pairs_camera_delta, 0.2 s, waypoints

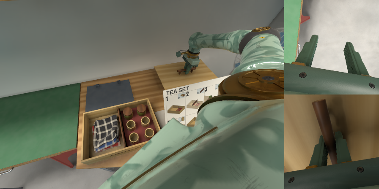R 300 -158 766, 1 62 79, -23 -76 60, 15. L -417 241 286, -1 62 79, 35 74 -58, 49. Base. Head -42 52. Camera 636, 0 -61 -79

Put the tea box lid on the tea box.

R: position x=-2 y=-3 z=-4 rotation rx=+0.0 ry=-0.1 rz=+0.0 grip=-15 | L: position x=+0 y=+0 z=+0 | base forward=+0 left=+0 turn_left=+0.0
